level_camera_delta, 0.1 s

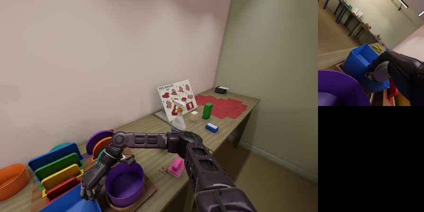R -225 452 215, -20 94 -26, -54 -33 -77, 0, tips 13 31 104, 19 42 106, 3 42 103, -11 39 103, -23 41 92. Base. Head -42 26. Camera 548, 0 44 90, 100 0 0

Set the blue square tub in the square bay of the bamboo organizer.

R501506500499499502500t499523489i497486493m500498499r501496498l501499500
